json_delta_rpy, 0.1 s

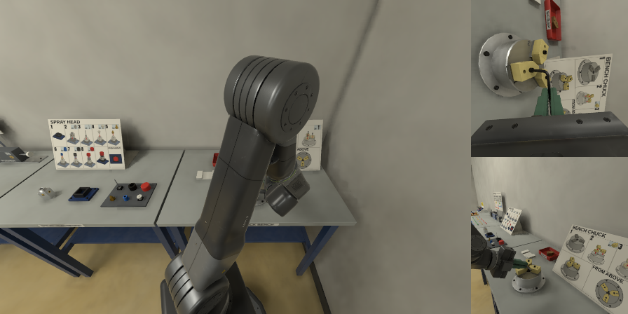R 327 -371 1000, 81 -32 -48, 45 -18 87, 4. Base. Camera -91 -37 1543, 72 -32 -62, -40 -92 0

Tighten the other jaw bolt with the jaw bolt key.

{"arm": {"position": {"x": 0.1, "y": -0.5, "z": 6.3}, "grip": 0.00}}
